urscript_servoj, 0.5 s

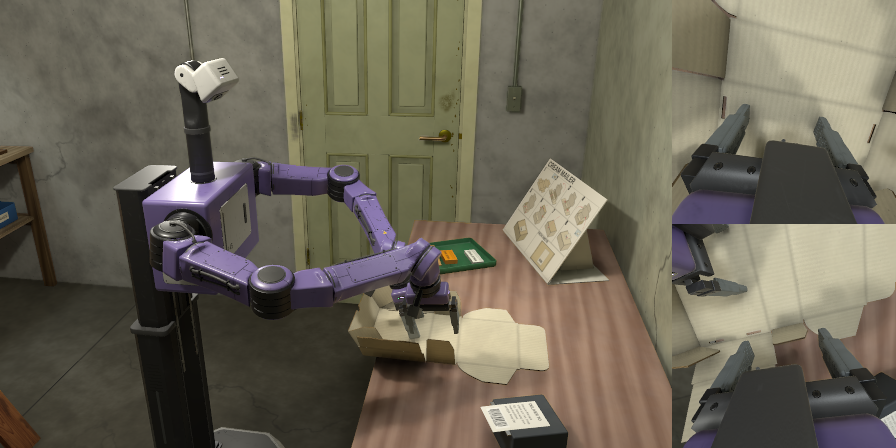R joints 81 27 101 65 -66 -93 -24, 652 -127 928, 14 25 -96, 99 -6 13, 94. L joints 88 15 74 77 -85 -77 89, 597 26 838, 32 -1 -95, -2 -100 0, 94. Torso joints 736. Base. Camera 720 -1456 1736, -20 90 -38, 98 21 -3
servoj([1.4132, 0.4788, 1.7644, 1.1301, -1.1445, -1.6149, -0.4220]) # right
rq_move(1) # right
servoj([1.5287, 0.2701, 1.2876, 1.3500, -1.4821, -1.3371, 1.5564]) # left
rq_move(1) # left
set_torso([0.736])
set_base([0.000, 0.000, 0.0000])

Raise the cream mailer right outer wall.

servoj([1.3897, 0.4362, 1.7731, 1.0447, -1.1648, -1.5961, -0.4815]) # right
servoj([1.5007, 0.2648, 1.2822, 1.3250, -1.4921, -1.3109, 1.5170]) # left
rq_move(0) # left
set_torso([0.735])
set_base([0.000, 0.000, 0.0001])
